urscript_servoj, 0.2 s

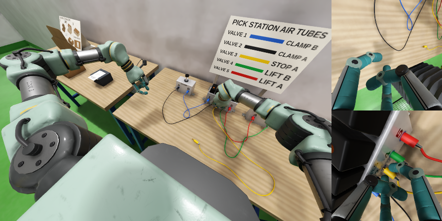R joints 80 3 -100 59 -142 74 48, 688 8 55, 48 -1 -88, -88 2 -48, 25, tips 0 28 103, 15 5 146, -16 5 146. L joints 100 82 -105 103 -88 74 -71, 445 395 176, 21 -46 -86, 36 -78 50, 28, tips 0 -28 102, 17 -9 146, -16 -9 146. Torso joints 429. Base. Head 33 52. Camera 89 44 607, 52 33 -79, 54 -84 0
servoj([1.3895, 0.0456, -1.7383, 1.0246, -2.4791, 1.2873, 0.8374]) # right
rq_move(211) # right
set_thumb([0.000, 0.028, 0.103]) # right
set_index([0.015, 0.005, 0.146]) # right
set_middle([-0.016, 0.005, 0.146]) # right
servoj([1.7390, 1.4252, -1.8334, 1.8050, -1.5360, 1.2998, -1.2406]) # left
rq_move(204) # left
set_thumb([0.000, -0.028, 0.102]) # left
set_index([0.017, -0.009, 0.146]) # left
set_middle([-0.016, -0.009, 0.146]) # left
set_torso([0.429])
set_base([0.000, 0.000, 0.0000])
set_head([0.5689, 0.9049])

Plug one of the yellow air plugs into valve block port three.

servoj([1.3890, 0.0459, -1.7401, 1.0281, -2.4836, 1.2893, 0.8438]) # right
rq_move(209) # right
set_index([0.017, 0.008, 0.146]) # right
set_middle([-0.016, 0.006, 0.144]) # right
servoj([1.7399, 1.4263, -1.8330, 1.8080, -1.5375, 1.3000, -1.2385]) # left
set_thumb([0.000, -0.028, 0.103]) # left
set_middle([-0.017, -0.010, 0.146]) # left
set_base([0.000, 0.000, -0.0001])
